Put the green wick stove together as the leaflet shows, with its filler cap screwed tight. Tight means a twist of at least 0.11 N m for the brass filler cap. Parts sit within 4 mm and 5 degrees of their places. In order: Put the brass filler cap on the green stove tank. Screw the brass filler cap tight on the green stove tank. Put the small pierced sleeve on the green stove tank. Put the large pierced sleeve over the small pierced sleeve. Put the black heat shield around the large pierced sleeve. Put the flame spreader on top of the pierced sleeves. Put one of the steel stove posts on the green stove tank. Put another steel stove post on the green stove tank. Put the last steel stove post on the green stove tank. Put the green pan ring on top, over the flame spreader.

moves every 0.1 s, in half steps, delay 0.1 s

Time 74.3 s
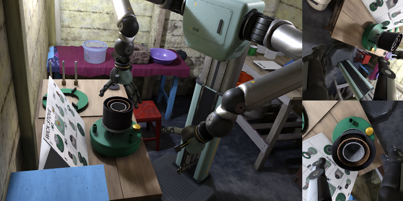C531 R488652495499600500596501472126t500422643i523593636m500576645r477593636e468545557 L545655426465584542446445564126t500576645i523426646m500426647r477426646e633557424

Ri500507494r500506496
Ri500505496r500504497
Rr500503497
R499492506t500504500m500496500
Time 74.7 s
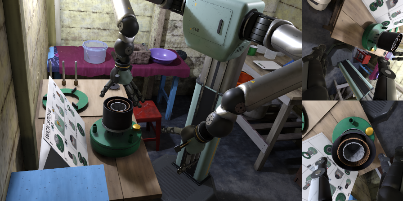C531 R488652495499600500596501472126t500424645i523602630m500574646r477602630e468545557 L545655426465584542446445564126t500576645i523426646m500426647r477426646e633557424

R499478511t500507500m500493500
R498472530t500510500m500490500
R495478555t500511500m500489500e488478543
R491492579t500510500m500489500
